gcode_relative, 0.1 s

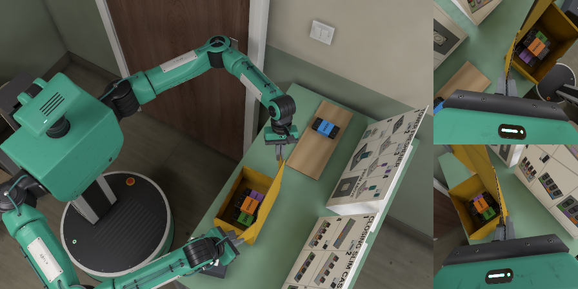R 706 109 168, 22 68 -70, 95 -31 0, 2. L 647 436 183, 25 -29 -92, -76 -65 0, 2. Base. Camera 945 -250 1567, -32 37 -87, 79 61 -3

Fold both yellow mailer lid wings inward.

T1 G91 G1 X-4.9 Y2.3 Z0.1 A-0.2 B0.1 C-4.4 S0.4
T2 G91 G1 X-3.4 Y-3.8 Z0.0 A-0.1 B-0.2 C4.2 S0.0
